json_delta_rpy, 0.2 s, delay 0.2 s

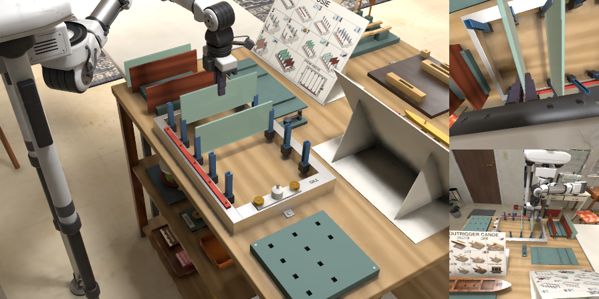R 614 -137 179, 0 -1 -100, -1 -100 1, 6. Base. Camera 12 -1184 992, 38 65 -65, 86 -51 0

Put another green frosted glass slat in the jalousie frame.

{"arm": {"position": {"x": -0.1, "y": -0.2, "z": -16.0}, "grip": 0.00}}
